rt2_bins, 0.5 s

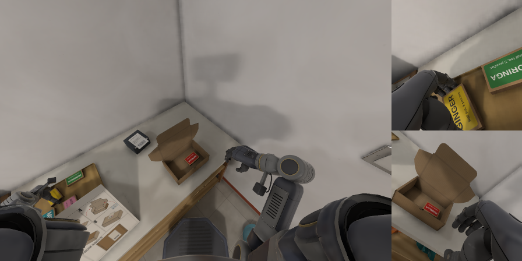R 348 -168 253, 13 11 -99, 75 64 17, 39, tips 15 20 125, 21 73 126, 4 74 126, -13 74 122, -27 76 109. L 304 751 19, 0 0 -100, -58 -82 0, 85, tips 16 5 125, 21 -97 126, 4 -93 125, -12 -94 121, -27 -88 110. Base. Camera 109 0 775, 64 -2 -77, -3 -100 0

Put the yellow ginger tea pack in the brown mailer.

0 128 128 128 128 128 128 153 128 128 128 128 128 128 128 128 128 128 128 128 128 128 128 128 128 136 128 128 128 81 128 122 129 128 132 129 129 132 128 128 130 128 128 128 128 128 128 128
